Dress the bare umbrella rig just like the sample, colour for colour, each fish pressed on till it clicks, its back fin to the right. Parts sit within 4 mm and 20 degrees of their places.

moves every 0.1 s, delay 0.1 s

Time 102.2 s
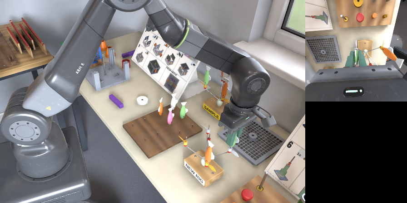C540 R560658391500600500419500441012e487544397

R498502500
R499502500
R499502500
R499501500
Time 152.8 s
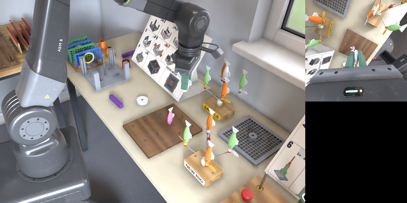C540 R528639435500600500454500411012e457529410

R504490470500518500500
R505492469500518500500
R507494469500519500500
R510495470499518499500
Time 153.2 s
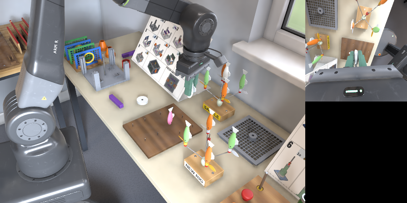C540 R531636422499600500432500427012e455527404

R512496471499514499500
R512498472500509500500
R512499472
R513499472
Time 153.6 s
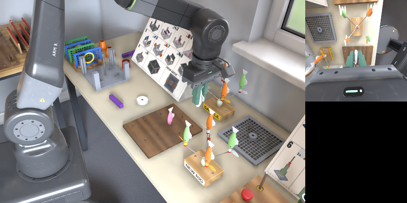C540 R536635409500600501419500441012e457527400

R513499472
R513500472
R511506477
R509513483
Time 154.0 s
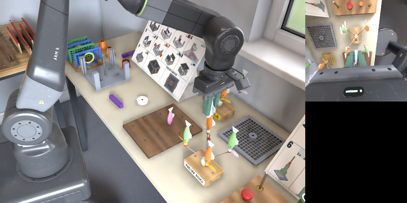C540 R541635399500600501419500441012e462528396

R505517491
R501517497
R498513499
R498509500
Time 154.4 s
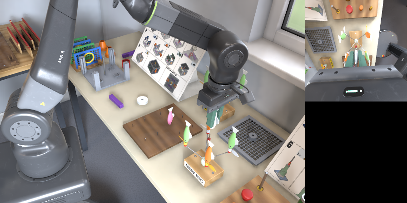C540 R544642394500600500419500441012e467531396

R498504500
hold
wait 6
R498499501
hold
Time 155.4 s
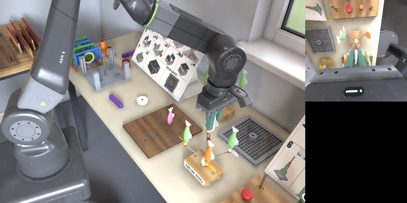C540 R544644394500600500419500441012e468531396

hold
hold
R499501499
R500503499
R500504500
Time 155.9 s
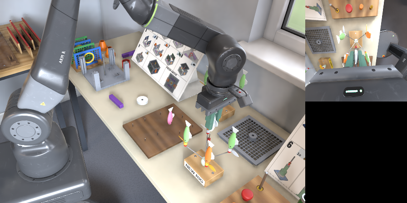C540 R544644394500600500419500441012e468531396

R499504500
R498504500
R499504500
R499504500
